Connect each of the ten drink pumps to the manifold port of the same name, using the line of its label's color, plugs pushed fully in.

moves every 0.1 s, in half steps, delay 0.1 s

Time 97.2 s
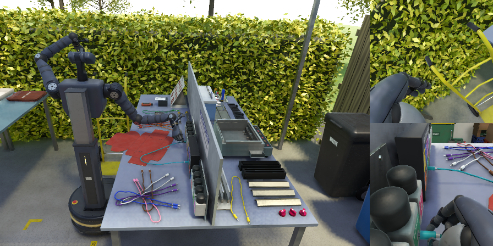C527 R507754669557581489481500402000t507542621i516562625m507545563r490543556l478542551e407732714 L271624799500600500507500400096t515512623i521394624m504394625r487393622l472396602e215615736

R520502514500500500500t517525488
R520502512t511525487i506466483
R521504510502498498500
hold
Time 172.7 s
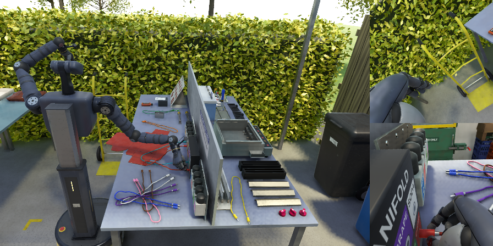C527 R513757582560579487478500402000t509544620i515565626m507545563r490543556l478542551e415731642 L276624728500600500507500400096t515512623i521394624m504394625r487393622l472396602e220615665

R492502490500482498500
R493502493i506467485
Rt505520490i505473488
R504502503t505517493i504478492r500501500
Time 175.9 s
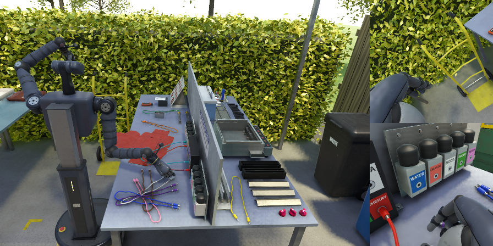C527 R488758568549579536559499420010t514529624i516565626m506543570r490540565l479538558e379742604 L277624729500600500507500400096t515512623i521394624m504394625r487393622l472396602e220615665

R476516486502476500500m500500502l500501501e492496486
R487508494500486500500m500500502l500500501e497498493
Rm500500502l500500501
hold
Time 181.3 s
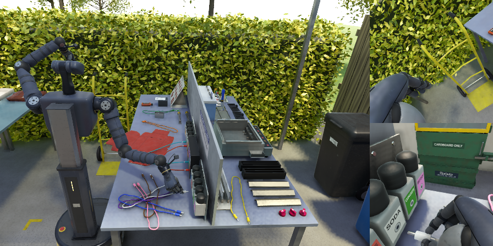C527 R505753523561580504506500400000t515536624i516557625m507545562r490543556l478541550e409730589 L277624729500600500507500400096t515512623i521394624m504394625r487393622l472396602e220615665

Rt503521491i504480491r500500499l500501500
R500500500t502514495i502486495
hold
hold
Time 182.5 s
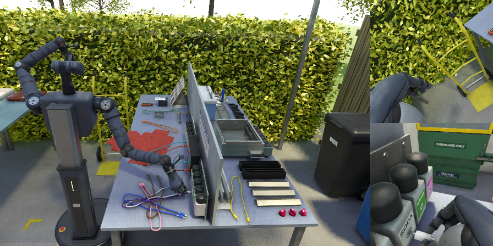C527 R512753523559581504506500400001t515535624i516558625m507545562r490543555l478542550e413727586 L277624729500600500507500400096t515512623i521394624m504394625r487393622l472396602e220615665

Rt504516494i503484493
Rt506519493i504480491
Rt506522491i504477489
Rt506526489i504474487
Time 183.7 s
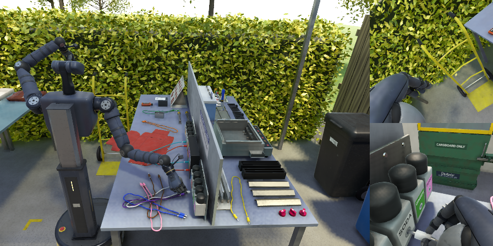C527 R511753523559581504507500400000t517536624i516557625m507545562r490543555l478542550e412727586 L277624729500600500507500400096t515512623i521394624m504394625r487393622l472396602e220615665

Ri501486495
Rt502514495i498485494
Ri501486494
hold
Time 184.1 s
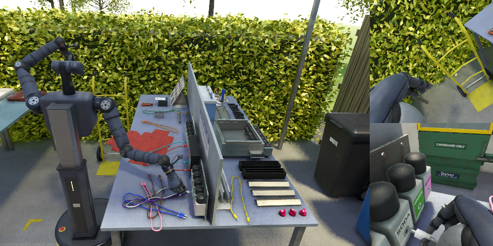C527 R511753523559581504507500400001t518536624i516558625m507545562r490543555l478542550e411728586 L277624729500600500507500400096t515512623i521394624m504394625r487393622l472396602e220615665

hold
R498500498
hold
hold
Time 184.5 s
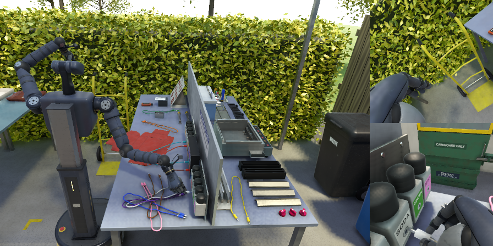C527 R510753522559581504507500400001t518535624i516558625m507545562r490543555l478542550e411728586 L277624729500600500507500400096t515512623i521394624m504394625r487393622l472396602e220615665

hold
R498498500500494502500
R498496502499488506500
R498496502499486506500t500514495i502486495
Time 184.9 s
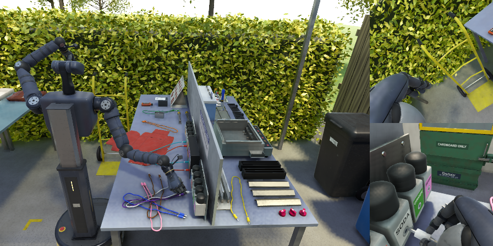C527 R510753523558581506510500400001t518535624i516558625m507545562r490543555l478542550e411728585 L277624729500600500507500400096t515512623i521394624m504394625r487393622l472396602e220615665

R498498500501488506500
R498500500499492504500
R500498500
hold
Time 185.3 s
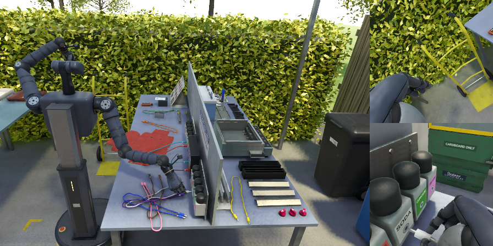C527 R510753523554583509517500401001t517536624i516558625m507545562r490543555l478542550e410726582 L277624729500600500507500400096t515512623i521394624m504394625r487393622l472396602e220615665

hold
hold
hold
R506500503502500500500
R511502506
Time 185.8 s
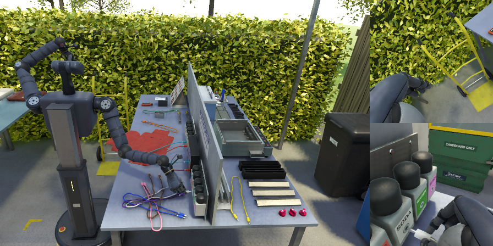C527 R510753523554583509517500401001t517536624i516558625m507545562r490543555l478542550e410726582 L277624729500600500507500400096t515512623i521394624m504394625r487393622l472396602e220615665

R513500504
R512500502
hold
Rt502517494i503482493
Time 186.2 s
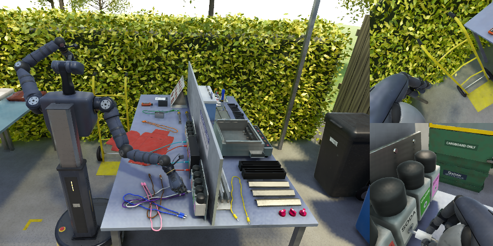C527 R512753523554584510517501401001t515536623i516558625m507545562r490543555l478542550e412725582 L277624729500600500507500400096t515512623i521394624m504394625r487393622l472396602e220615665

Rt502520492i504478491
Rt503524491i505475489
Rt504528487i506471485
R498500502t505531485i506469483
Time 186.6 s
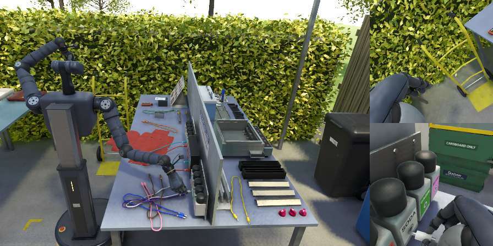C527 R512753523554584510517501401000t514536624i516557625m507545562r490543555l478542550e412725582 L277624729500600500507500400096t515512623i521394624m504394625r487393622l472396602e220615665

R490500500
R484500499t506529487i506471486
R482500499t505521492i504479491
R488500498t503514495i502486495
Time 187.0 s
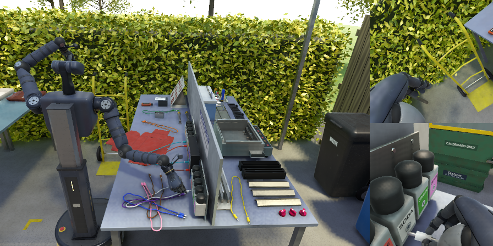C527 R510753524554583510517501402000t515536624i516557625m507545562r490543555l478542550e410726583 L277624729500600500507500400096t515512623i521394624m504394625r487393622l472396602e220615665

hold
hold
hold
R502498500500504502500
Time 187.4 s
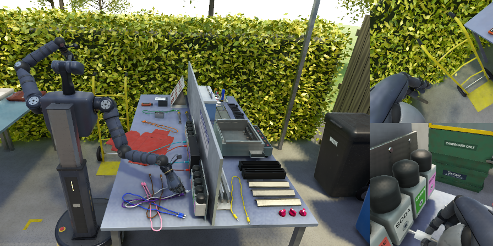C527 R509753523554583510517501402001t516536624i516558625m507545562r490543555l478542550e409727583 L277624729500600500507500400096t515512623i521394624m504394625r487393622l472396602e220615665

R504496499499510504500
R504496499497512504500
R504498499497510504500
R504498499500506502500
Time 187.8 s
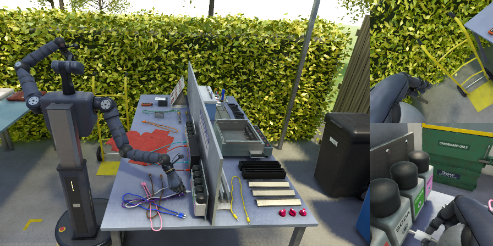C527 R510752523553585505510500401001t516536624i516558625m507545562r490543555l478542550e411727584 L277624729500600500507500400096t515512623i521394624m504394625r487393622l472396602e220615665

hold
hold
hold
hold
hold
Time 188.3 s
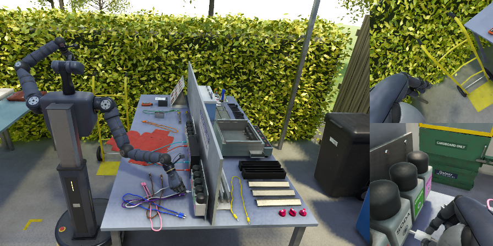C527 R510752523553585505509500400001t516536624i516558625m507545562r490543555l478542550e412726584 L277624729500600500507500400096t515512623i521394624m504394625r487393622l472396602e220615665

R503498505
R507496509
R511496508
R512498502
R508498499
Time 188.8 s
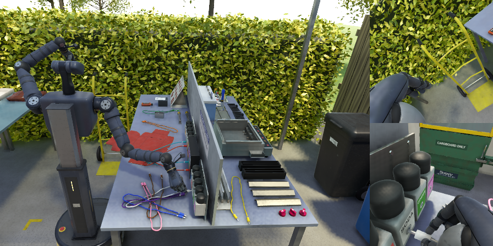C527 R511752524553585505509500400001t516536624i516558625m507545562r490543555l478542550e413726585 L277624729500600500507500400096t515512623i521394624m504394625r487393622l472396602e220615665

R506498501t502516495i503483493
Rt503519493i504479491
Rt504523491i505476489
Rt505527488i506472486
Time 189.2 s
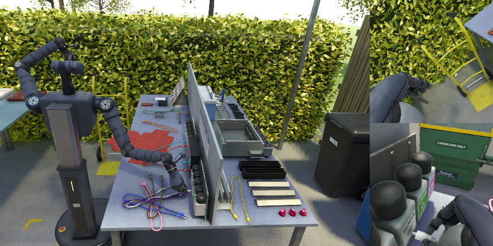C527 R512752524552585505509500400000t515536624i516557625m507545562r490543555l478542550e414725585 L277624729500600500507500400096t515512623i521394624m504394625r487393622l472396602e220615665

R498500502t506530486i507469483
R490500500t506531485i507468482
R484500499t504529487i506470484
R482500499t503521492i504478490
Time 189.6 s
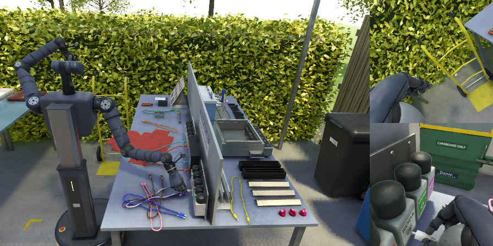C527 R511752524553585505509500400000t516537624i516557625m507545562r490543555l478542550e413726585 L277624729500600500507500400096t515512623i521394624m504394625r487393622l472396602e220615665

R486500500t502514495i503485494
Ri502484494
hold
hold
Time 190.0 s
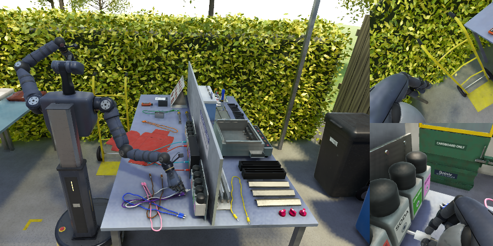C527 R508751524553585505509500400000t516536624i517557625m507545562r490543555l478542550e411727585 L277624729500600500507500400096t515512623i521394624m504394625r487393622l472396602e220615665

hold
R507502495
R511504494500502500500
R507502495
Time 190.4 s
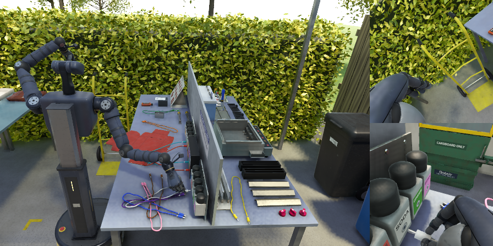C527 R509752524553585505509500400000t516536624i516557626m507545562r490543555l478542550e411727585 L277624729500600500507500400096t515512623i521394624m504394625r487393622l472396602e220615665

hold
hold
hold
R500500500
hold
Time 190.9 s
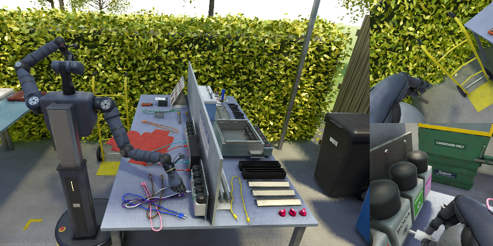C527 R510752523553585504508500400000t516536624i516557626m507545562r490543555l478542550e412726584 L277624729500600500507500400096t515512623i521394624m504394625r487393622l472396602e220615665

R504502501
R508504499
R512504500
R514502500
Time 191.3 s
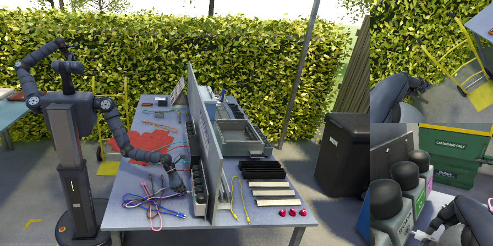C527 R511753523553585504508500400000t516536624i516557626m507545562r490543555l478542550e413726584 L277624729500600500507500400096t515512623i521394624m504394625r487393622l472396602e220615665

R512498500
hold
Rt503518494i504480492
Rt504521492i505477489
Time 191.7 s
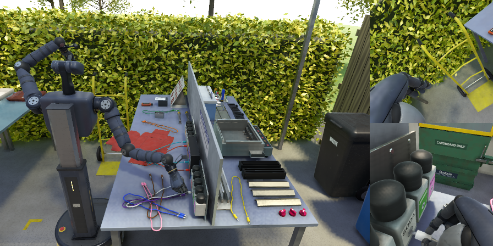C527 R513753523552585504508500400000t515536624i516558626m507545562r490543555l478542550e415725584 L277624729500600500507500400096t515512623i521394624m504394625r487393622l472396602e220615665

Rt504525489i505472486
Rt503528487i503469483
Rt505531485i507468482
R508500501i507467482
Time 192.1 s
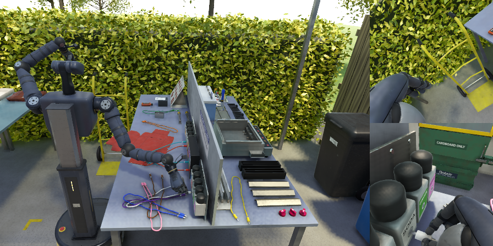C527 R513753523552585504508500400000t515537624i516557625m507545562r490543555l478542550e415725584 L277624729500600500507500400096t515512623i521394624m504394625r487393622l472396602e220615665

R516500503t505527488i506471485m500500501l500499501
R518498503t505521491i505477489r500500501
Rt505517494i503482493m500499502r500499502l501499502
Rt505511496i502487495m500499503r500499503l501499502
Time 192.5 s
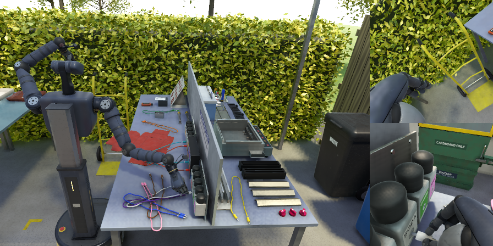C527 R514753522552585504507500400000t514537624i516556625m507545563r490543556l478541551e416724584 L276624729500600500507500400096t515512623i521394624m504394625r487393622l472396602e220615665

Rt505506499i501493498m500499504r500499503l501499503
R513500504t505505499m500499504r500499503l501499503
Ri501493498m500500504r500499503
R502502502t500505498i501495498l500500502
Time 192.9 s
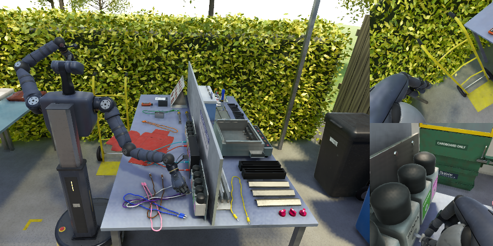C527 R515753523553585504508500400000t517540624i517552624m507544567r490542560l479540554e417723584 L277624729500600500507500400096t515512623i521394624m504394625r487393622l472396602e220615665

R490498500t498505498i501496498
Rt498501501i500500502m500500505r500499505l500499505
R498498500
R504500499t499501501i500498501
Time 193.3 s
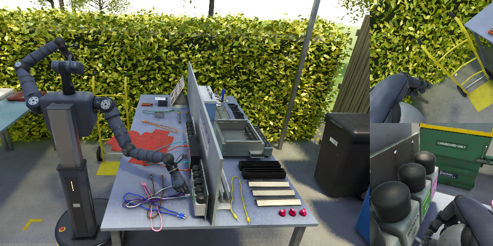C527 R514753523553585504508500400000t516540623i517553625m507544570r490541562l478540557e416724584 L277624729500600500507500400096t515512623i521394624m504394625r487393622l472396602e220615665

R508500499t500503499i501494498
R506500501t501518493i503480492m500500498r500500498l500500498
Rt503528487i506472486m500500497r500500497l501500497
Rt502519492i503481491m500500497
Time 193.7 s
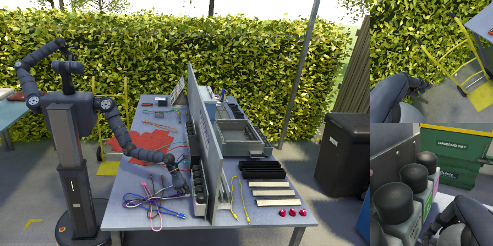C527 R515753523553585504508500400000t515541624i518550625m507544573r490540565l478539559e417723584 L277624729500600500507500400096t515512623i521394624m504394625r487393622l472396602e220615665

Rt501508497i501493497m500500497r500500497l501501497
Rt501503499i501498499m500500497r500500497
Ri501498499m500500497r500500498l500500498
R496502499501502494500t500500499i500499500m500500499
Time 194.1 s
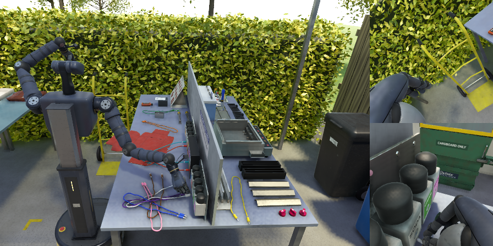C527 R515753523553585504508500400000t514541624i518551625m507544569r490540561l479540556e417723584 L277624729500600500507500400096t515512623i521394624m504394625r487393622l472396602e220615665

R490502500500502486500t500494500i499507501m500500503r500500502l500500502
R486504502500504478500t500488500i498514501m499500506r500499503l500500504
R482506499501506472500t500488501i497516501r500500502e461528515
R482508499502504474500t500492500r500500502e457524503
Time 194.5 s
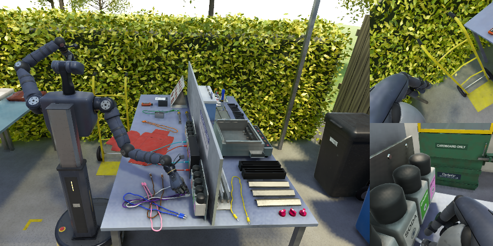C527 R513753523563577503505500400003t514533624i517559627m506544572r490540563l479539558e413727586 L277624729500600500507500400096t515512623i521394624m504394625r487393622l472396602e220615665

R486506502502504478500i499504499m500500501r500500502l500500501e463518502
R492502501500502486500e479512504
R496502499r500500502
hold
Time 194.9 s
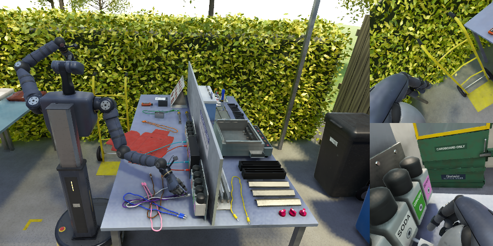C527 R511754523573568502503500400012t515528624i515566626m506544574r490540565l479539559e406731587 L277624729500600500507500400096t515512623i521394624m504394625r487393622l472396602e220615665

hold
hold
R500512502501504492500t501501501
R502524502501506484500
R502528502501506484500
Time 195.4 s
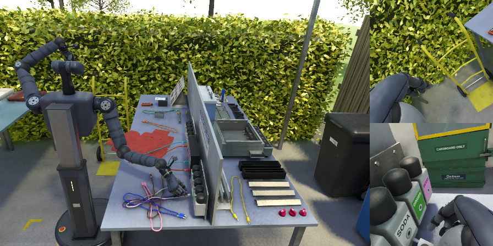C527 R511755523575566502502500400012t515528624i515566626m506544574r490540566l479539559e405732589 L277624729500600500507500400096t515512623i521394624m504394625r487393622l472396602e220615665

R502526502500504488500
R500524500
R498520500
R500512500500500498500
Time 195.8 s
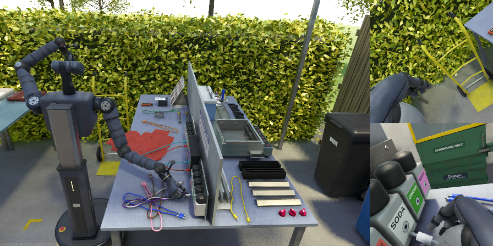C527 R512761524580559500499500400011t515529625i515566626m506544574r490540566l479539559e405733592 L277624729500600500507500400096t515512623i521394624m504394625r487393622l472396602e220615665

hold
hold
hold
Rt500506500i501494500
hold
